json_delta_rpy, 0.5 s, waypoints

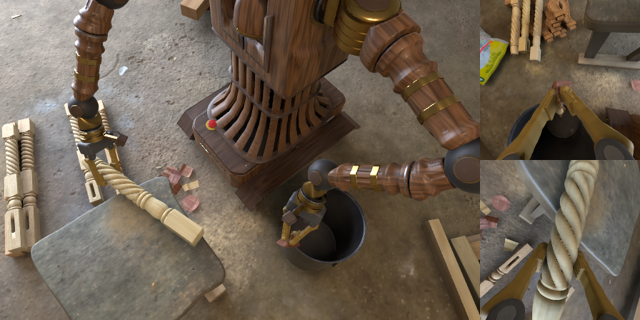R 590 -38 350, 24 51 -82, 85 29 43, 41. L 306 414 367, 51 19 -84, 36 -93 1, 4. Camera 550 511 1266, -28 -35 -90, -79 62 0

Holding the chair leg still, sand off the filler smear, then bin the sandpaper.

{"right": {"position": {"x": -0.2, "y": -0.2, "z": -0.7}, "rotation": {"roll": 0.3, "pitch": 0.1, "yaw": 0.1}, "grip": 0.31}, "left": {"position": {"x": -100.3, "y": 38.8, "z": -65.4}, "rotation": {"roll": -0.2, "pitch": 2.0, "yaw": 7.1}, "grip": 0.07}}
